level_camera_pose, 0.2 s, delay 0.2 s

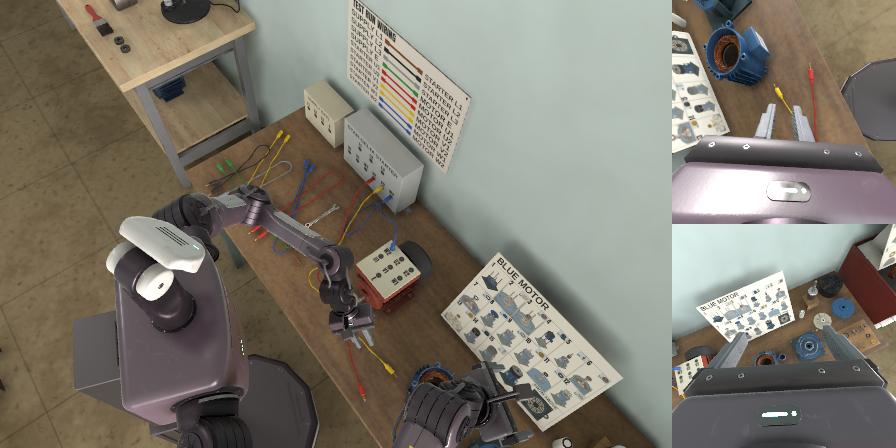R 321 982 173, 66 73 18, 26 0 -96, 110. L 73 1344 388, 36 86 -35, -93 35 -9, 23. Base. Camera 1520, 0 87 49, 100 0 0
R580746293566573518526500404110 L518836347536586465407535491023 B500500500

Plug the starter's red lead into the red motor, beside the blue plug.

R582745293566573518526500404110 L516849329523580444405505468023
